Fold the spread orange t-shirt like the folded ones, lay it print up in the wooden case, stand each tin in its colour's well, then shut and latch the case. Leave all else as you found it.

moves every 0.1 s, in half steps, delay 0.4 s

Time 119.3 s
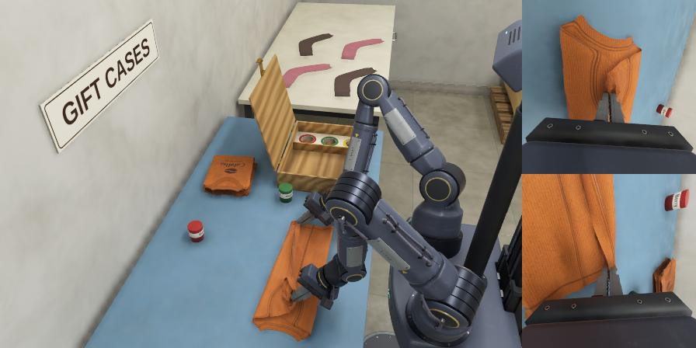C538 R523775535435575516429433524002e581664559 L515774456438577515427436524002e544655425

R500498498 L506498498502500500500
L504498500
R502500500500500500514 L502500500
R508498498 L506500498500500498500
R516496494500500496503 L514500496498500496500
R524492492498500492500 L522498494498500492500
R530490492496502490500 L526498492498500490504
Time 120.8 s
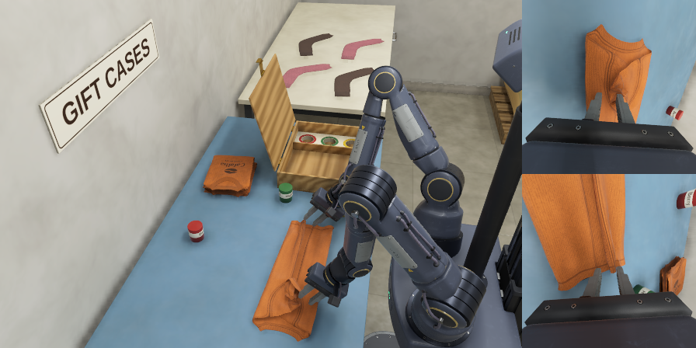C538 R533771532447584514420446526030e588652550 L524772452449585513418448524025e553647421

R530478490498500486500 L514478482498496488500e554470505
R532478491498502486500 L510476482498496488503e552474497
R532478491496500488500 L508474482500498490500e536480471
R532480491496500488504 L506472484500498490500e521488444
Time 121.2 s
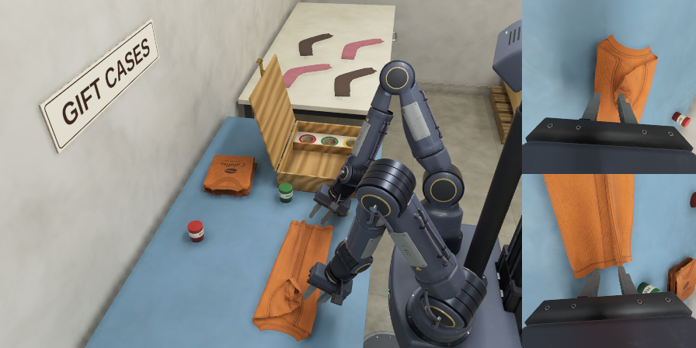C538 R538767530456589511415455526033e593646544 L527769449457590510413456523031e559642419

R526482490498500490500 L506476484498498490500
R520486492498500492500 L506482486498498492500
R512494496 L504490492
R506500498
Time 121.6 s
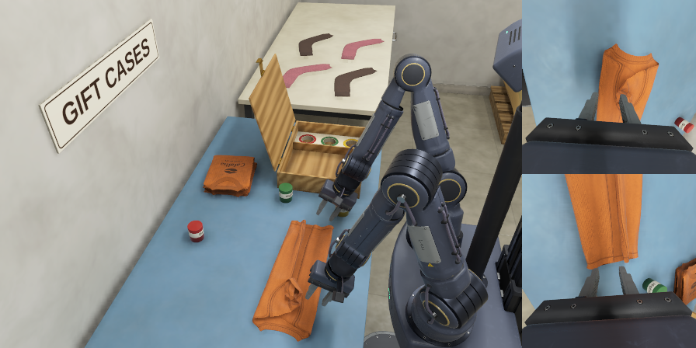C538 R545761528465593509411464528040e603639538 L529762445466593509409464521038e570636413

hold
hold
hold
hold
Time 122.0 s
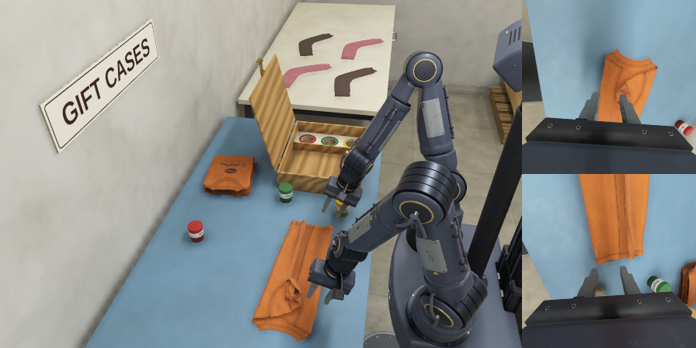C538 R549759527470595508409469528040e606638539 L530759443470595508407469520038e571636406

hold
L502502502
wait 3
R502500500498504500500 L492500506498506498500
R502500500496510500500 L484498516498510496500
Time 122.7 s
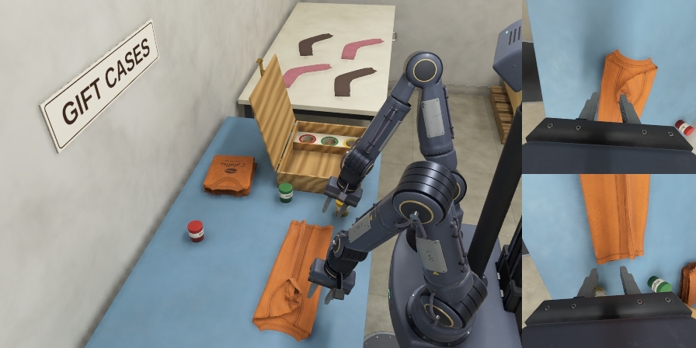C538 R549759527470595508409469528040e606638539 L530759443470595508407469520038e571636406

R500502500496516500500 L476498528496516496500
R502502500494520500500 L471496536496522494500
R502502500494524500500 L467496543496526492500
R502502498492526500500 L463496547494528492500
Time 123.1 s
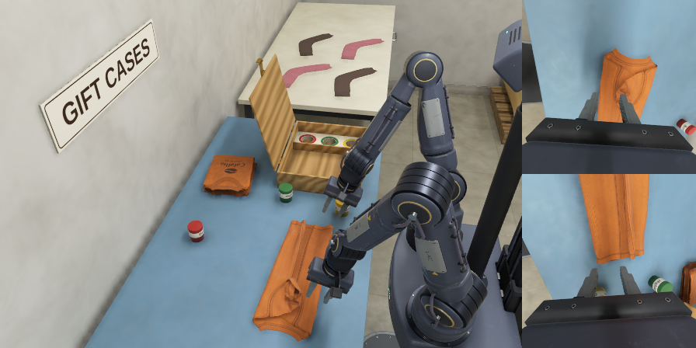C538 R549759527470595508410469532040e607638539 L528758445472596508407471524038e569636406

R500504498492528498500 L463498549494530492500
R500504500492528498500 L467498551494530492500
R502504498492528500500 L469498552494530492500
R502504498492528500500 L473498554494530492500
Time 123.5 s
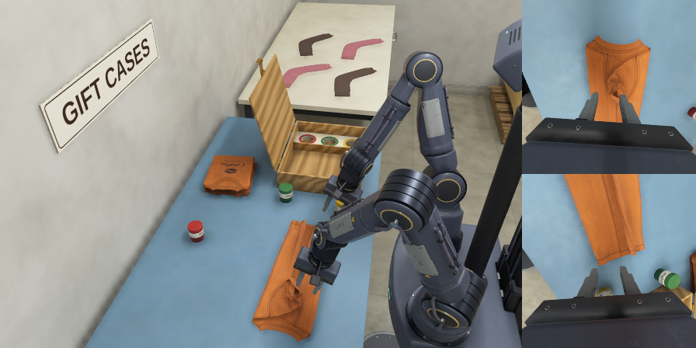C538 R549759527472595509416471546040e606638539 L522757453477597509411476539038e563639406

R502504496492526500500 L475498552494528492500
R502504496492526500500 L479500552494528492500
R502504496492528500500 L483500552494530492500
R500506498492528500500 L485500552494530492500
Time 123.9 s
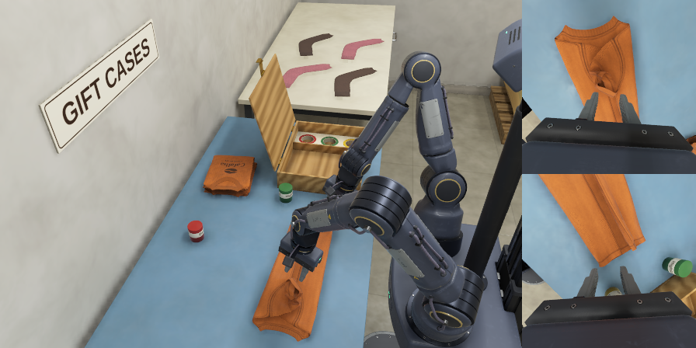C538 R549759527474596508428475565040e605638538 L515757464486599508421484559038e553645409

R500506498492526500500 L489500554494528492500
R502506496492526498500 L493502554494528492500
R502504496492526498500 L497500552494530492500
R500506496492528500500 L501500552496530492500
